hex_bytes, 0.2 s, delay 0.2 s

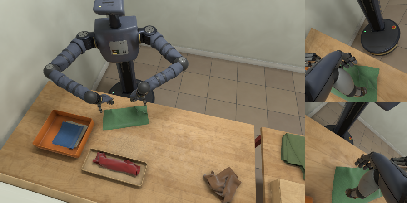R -336 1111 662, -2 98 -18, 40 18 90, 70, tips 15 4 124, 21 89 126, 4 89 125, -13 90 122, -28 91 108. L -95 1115 705, 15 97 -19, 70 -24 -67, 70, tips 15 -4 124, 21 -89 125, 4 -89 125, -12 -90 121, -27 -91 108. Base. Camera 1219, -1 85 53, 100 1 0

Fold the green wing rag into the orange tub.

7DE7C180B7E582C89C4658008008008008008008008008008008008008008008007DE8028117F584F6DD446800800800800800800800800800800800800800800800800800800
